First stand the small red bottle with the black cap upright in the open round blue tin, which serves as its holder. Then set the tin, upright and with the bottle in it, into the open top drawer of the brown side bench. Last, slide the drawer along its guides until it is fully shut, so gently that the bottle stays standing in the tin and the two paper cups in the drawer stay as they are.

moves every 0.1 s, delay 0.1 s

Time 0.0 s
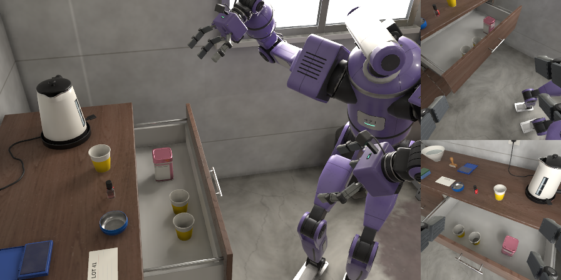C537 R494647561434559454455518587128e564674637 L572669431453566558559475577128e669678398

hold
R498502498
R495504494500500500460
R490509487501500501460
R485514481501501501460
R480518474501501501460
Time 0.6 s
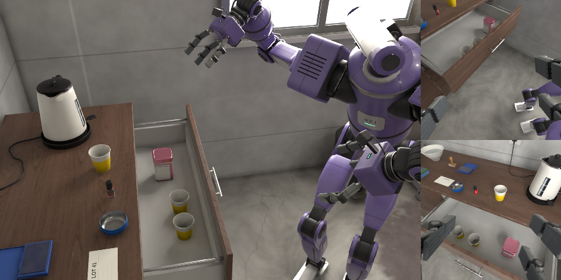C537 R490650557433559454455517588096e562674636 L572668431453566558559475577128e669678398

R476522468502501501460
R474524466502502502478
R474524466502502502500
R474524466502501502500
R474524465502501502500
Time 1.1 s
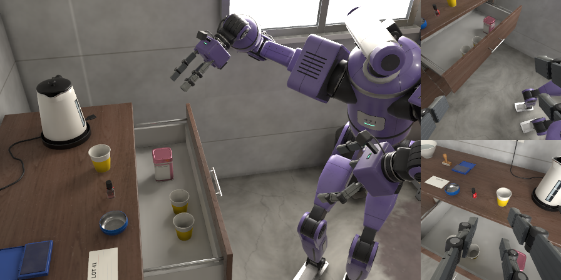C537 R475664538431559458457512589044e547669631 L572669431453566558559475577128e669677398

R473524464501501502500
R473525464501501502500
R473525465502502502500
R474524466502502502500
R474523466502501502500
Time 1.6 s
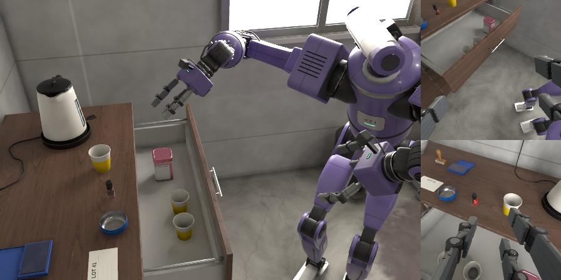C537 R460677518428558463459507591044e529662620 L572669431453566558559475577128e669677398

R473524466501501502500
R473524466501501502500
R474524466502501501500
R474524465502501501500
R473524465502501502500
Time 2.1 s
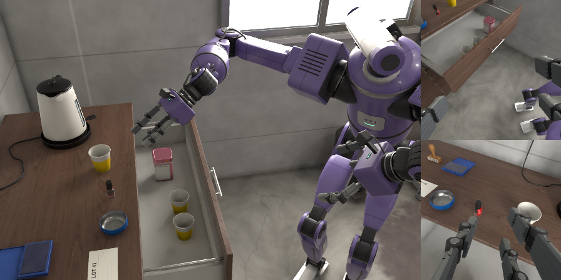C537 R447689502426558466460504592044e516654606 L572669431453566558559475577128e669677398

R475522468501501502500
R479518473501501502500
R484513480501501501500
R490508487
R495504493
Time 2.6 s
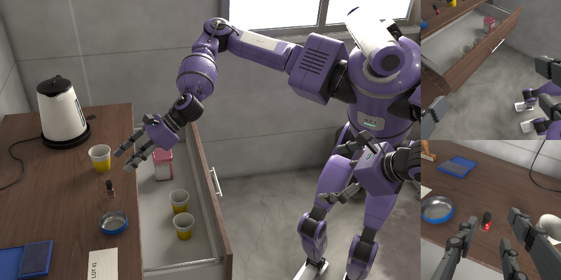C537 R435699487424556469462500593044e506638584 L572669431453566558559475577128e669677398

R498502498
hold
hold
R500500500
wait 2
Re499504501
Re499506502
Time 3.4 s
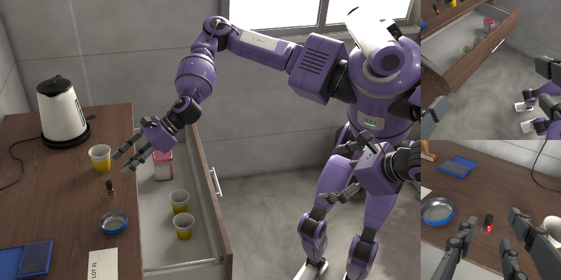C537 R434700486424557469462500593044e505637581 L572669431453566558559475577128e669678398

R500500499e498509502
Re498511502
Re498516504
Re499521508
Re499525508
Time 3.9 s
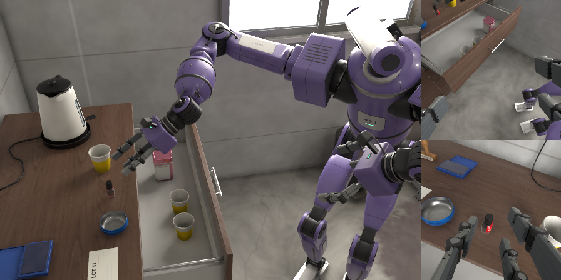C537 R434700486424557469462500593044e504641583 L572669431453566558559475577128e669678398

Re499529507
Re499525504
hold
hold
hold
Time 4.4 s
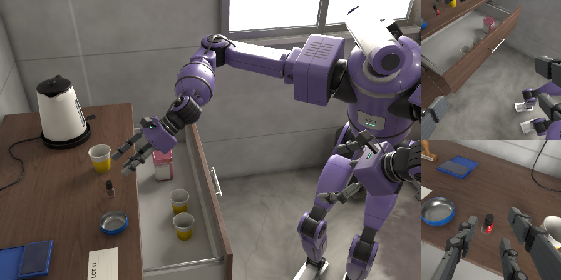C537 R434700486424557469462500593044e504653586 L572669431453566558559475577128e669677399

R500500500
hold
R498501499
R495503498
R490507495
R485512493
R482514493500500501500
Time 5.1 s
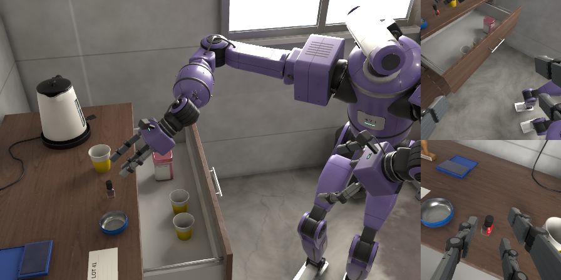C537 R431703485424556469462500593044e502654583 L572668431453566558559475577128e669677399

R482514492
R484513493
R488511494500500500484
R491507496
R494504497
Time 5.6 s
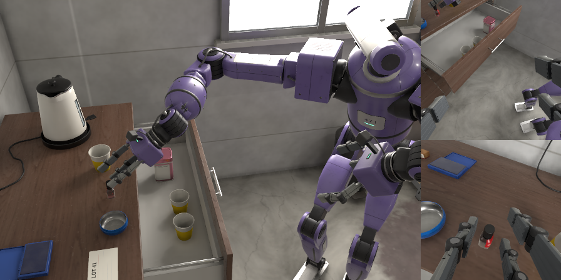C537 R423709481423556469462500593044e501663578 L572669431453566558559475577128e669677399

R497503499
hold
hold
R500500500500500500484
hold
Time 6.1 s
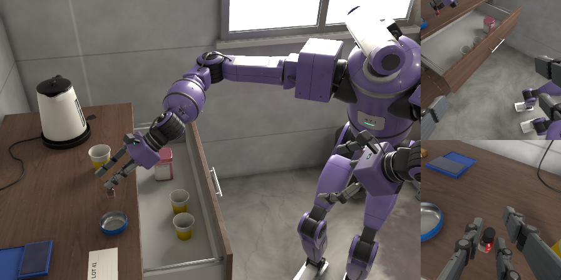C537 R421710481423556469462500593028e500665577 L572669431453566558559475577128e669677399

hold
hold
hold
hold
R500496498
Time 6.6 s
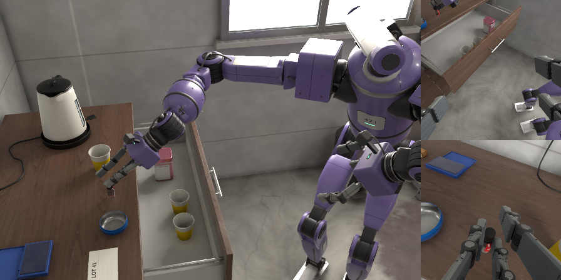C537 R421710481423556469462500593016e500665577 L572669431453566558559475577128e669677399

R501490497
R502482494
R503476489500499500500
R505478481500498500500
R507484473500496500500
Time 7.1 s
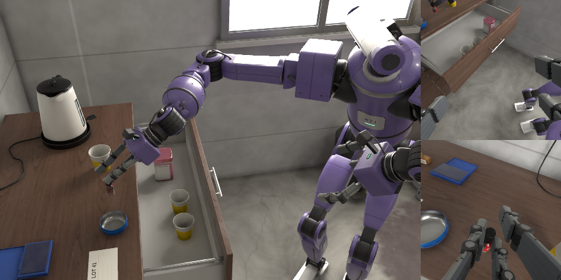C537 R422702477424556468461500592016e499663574 L572668431453566558559475577128e669677399

R509493464500494500500
R510498459500493500500
R511500457499492500500
R510500460499492500500
R508500471500494500500
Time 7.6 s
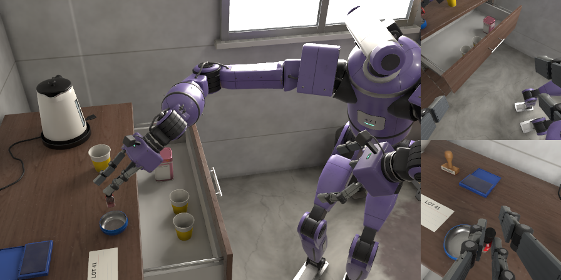C537 R427699456428556459451500587016e496672560 L572669431453566558559475577128e669677399

R505500483
R502500493499498500500
R501500498
hold
hold
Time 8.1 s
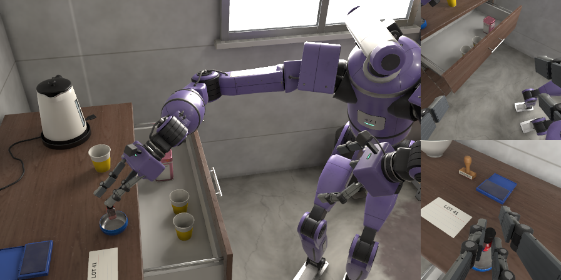C537 R429699449430556456446500584016e496673557 L572669431453566558559475577128e669677399

R500504500
R499508500501501500500
R499514500
R500518500
R500517501
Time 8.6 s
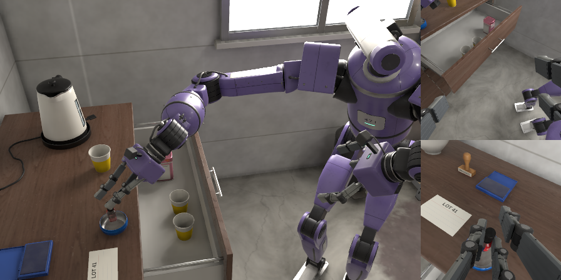C537 R429704449430557457447500585016e497676556 L572669431453566558559475577128e669677399

R500513501
R500508500
R500505500500500500524
hold
hold
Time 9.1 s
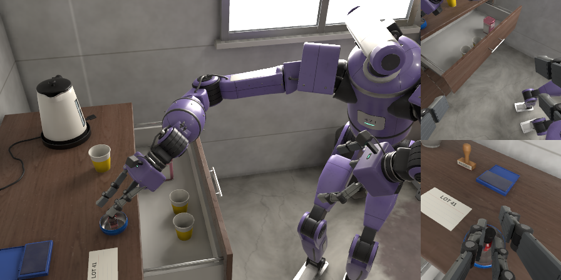C537 R428709449430557456447500585016e497678557 L572669431453566558559475577128e669677399

hold
hold
hold
hold
hold
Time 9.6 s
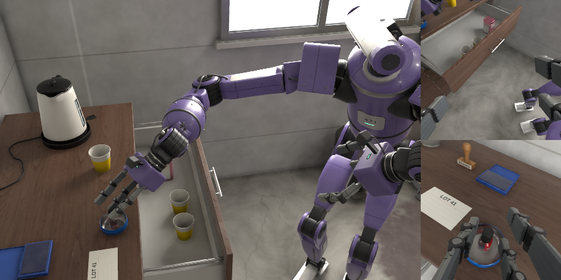C537 R428709449430557457447500585040e497678557 L572669431453566558559475577128e669677399

R500499500502500498540
R500499499503499496540
R500498499506499492540
R500498500508498489540
R500495499509497487540
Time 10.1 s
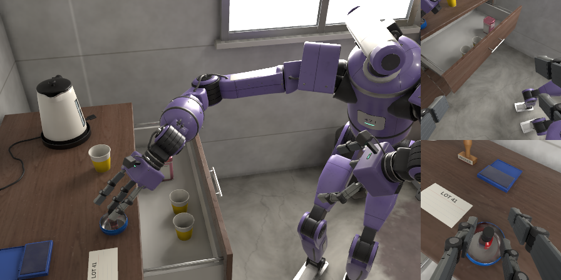C537 R428709449434563459446499584052e496676554 L572669431453566558559475577128e669677399

R500497499510498486536
R501496498510498487500
R501497499510497487500
R500496499509497487500
R500496499509498487500
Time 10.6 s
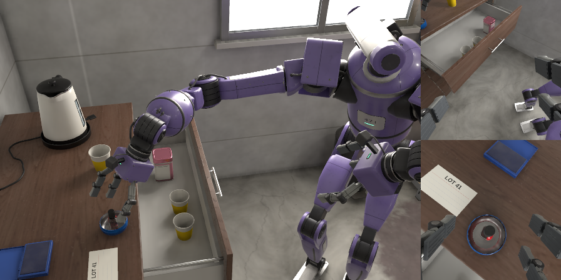C537 R429707449457586470441499581106e495670538 L572669431453566558559475577128e669677399

R501497499510498487500
R501496499509498488500
R500497499507499491500
R500498500505499495500
R501499500502500498500
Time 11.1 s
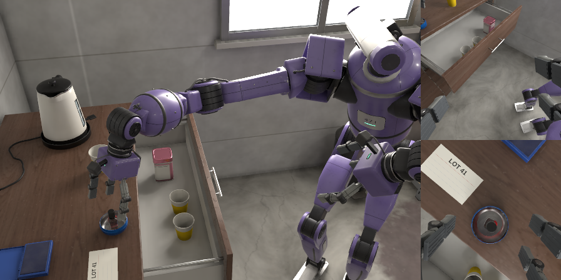C537 R429705448477596482438500579106e496664522 L572669431453566558559475577128e669677399

hold
R500500501500500500500
hold
R499500500
hold
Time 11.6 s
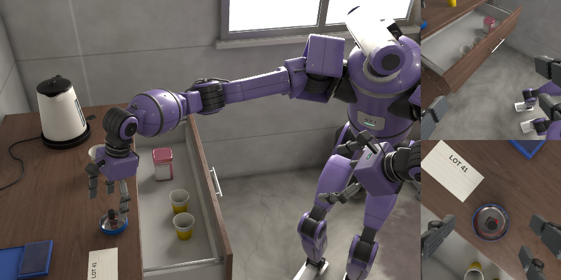C537 R429705448479596484438500578106e497663520 L572669431453566558559475577128e669677399

hold
R500505500
R500511500
R499520500
R498526500501500500500
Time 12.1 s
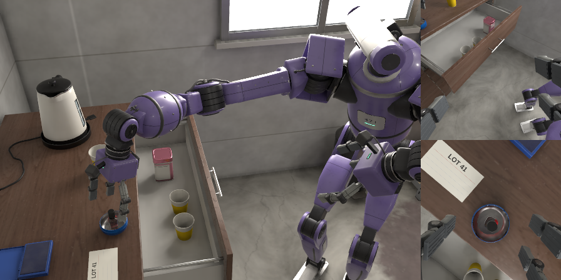C537 R429707448479596484438500578106e497664520 L572669431453566558559475577128e669677399

R499527501
R500523501500500500482
R500516500
R500509500
R500503500
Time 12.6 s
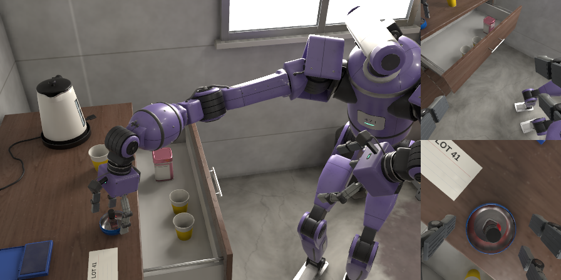C537 R428720449480597484438500578106e497670520 L572669431453566558559475577128e669677399

R500501500
hold
R500500500500500500482
hold
hold
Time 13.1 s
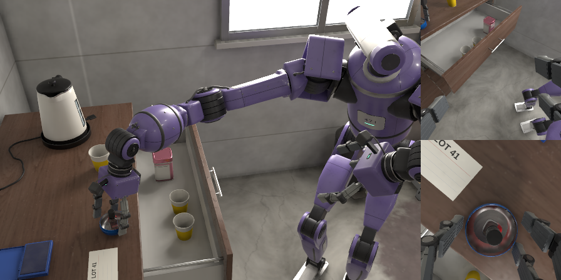C537 R428721449480597484438500578074e497670520 L572669431453566558559475577128e669677399

hold
hold
R500500500500500500496
hold
hold
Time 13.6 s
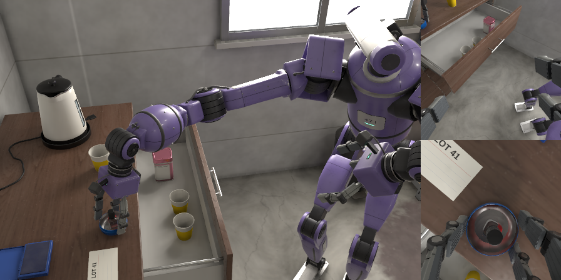C537 R428721449480597484438500578073e497670520 L572669431453566558559475577128e669677399

R501497500
R503494500
R508489501
R513486501
R521487502500499499500
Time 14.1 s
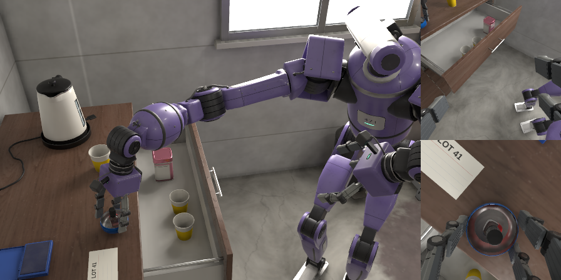C537 R431717449479597484438499578073e497670524 L572669431453566558559475576128e669677399

R529490502500498499500
R536497503500497499500
R541501503500496499500
R545505504500496499500
R546505503500495499500
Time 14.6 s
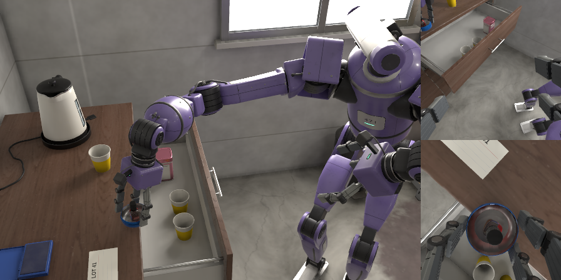C537 R447714450479596483435499576073e495672534 L572669431453566558559475576128e669677399

R542505503500496498500
R535504503500497498500
R524503502500498499500
R515502501501498499500
R508502500
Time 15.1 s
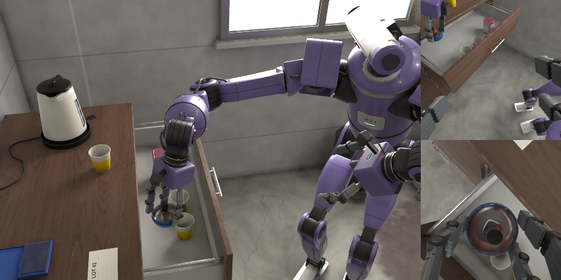C537 R467716451481596482430500572073e495674543 L572669431453566558560475576128e669677399

hold
hold
hold
R500505500
R500514500
